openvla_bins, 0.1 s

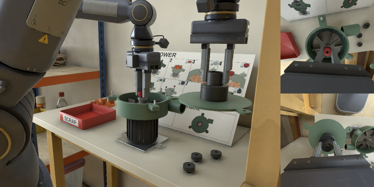R 168 -37 504, -1 97 23, -85 -13 52, 35. L 7 -3 676, 0 97 22, 58 19 -80, 25. Base. Camera 304, 0 -97 -23

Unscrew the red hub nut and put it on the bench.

128 128 128 128 128 128 58 128 128 128 128 86 118 0 128 128 128
